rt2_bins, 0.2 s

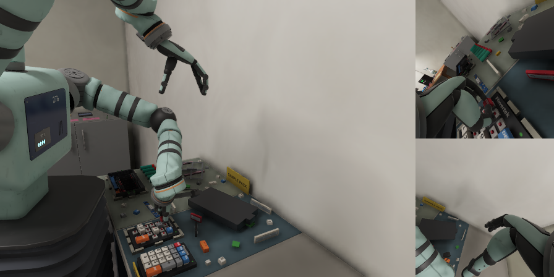R 405 3 1225, 0 0 -100, 100 0 0, 81, tips 13 -10 103, 18 89 104, 3 90 105. L 341 60 825, 0 1 -100, 38 -92 0, 5, tips 15 -26 90, 15 -50 92, 6 -37 54. Base. Camera 390 -612 1297, 12 95 -30, 99 -12 2

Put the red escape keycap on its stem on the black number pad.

0 128 128 128 128 128 128 0 128 128 128 128 128 128 128 128 128 128 128 126 128 128 128 255 128 128 128 128 128 128 128 128 128 128 128 128
